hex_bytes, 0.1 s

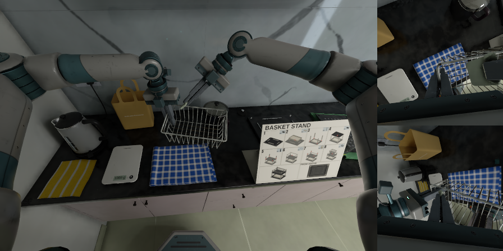R -5 332 455, -65 76 -9, 75 60 -28, 3. L -79 435 442, 16 99 3, 97 -15 -19, 5. Base. Head 0 46. Camera 1531, 0 72 69, 100 0 0

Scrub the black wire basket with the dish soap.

800800800800800800FFF800800800800800800FFF800800800800800
